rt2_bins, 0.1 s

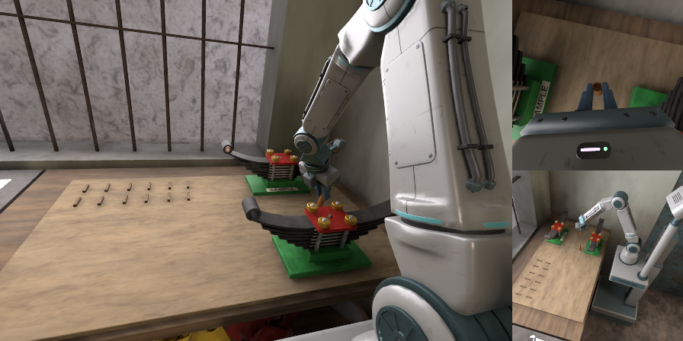R 528 -145 93, 17 -47 -87, -94 -33 0, 17. Base. Camera -32 256 462, 86 -27 -44, -25 -96 11

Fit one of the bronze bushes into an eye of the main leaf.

0 126 138 131 137 133 139 236 128 128 128
